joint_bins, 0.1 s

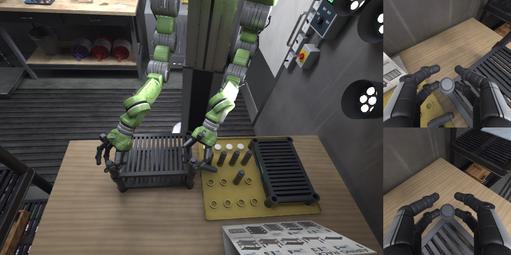R joints -2 14 42 54 132 84 -81, 734 -272 263, 61 -36 -70, -51 -86 0, 28, tips 18 -22 147, 18 22 147, -18 21 146, -18 -21 146. L joints -12 -11 65 57 32 -79 100, 659 39 262, 64 -29 -71, -41 -91 0, 27, tips 18 22 147, 18 -22 147, -18 -21 146, -18 21 146. Torso joints 835. Base. Camera 1022 53 947, -61 -5 -79, -17 98 7

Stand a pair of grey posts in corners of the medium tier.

128 128 128 128 128 128 128 71 128 124 128 128 133 128 128 134 129 128 123 129 128 128 128 128 128 128 128 69 128 132 128 128 123 128 128 123 128 128 132 129 128 128 128 128
